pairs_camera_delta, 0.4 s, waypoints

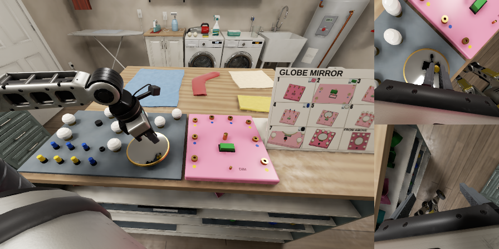R 464 290 180, 15 66 74, 53 58 -62, 110. L -107 42 453, 30 58 76, 45 61 -65, 13. Base. Head 28 43. Camera 1351, 0 -73 -68

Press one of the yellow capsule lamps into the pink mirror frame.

R: position x=+0 y=+0 z=+0 | L: position x=+151 y=+12 z=-12 rotation rx=+0.1 ry=+0.1 rz=-0.2 grip=-13 | base forward=+0 left=+0 turn_left=+0.0
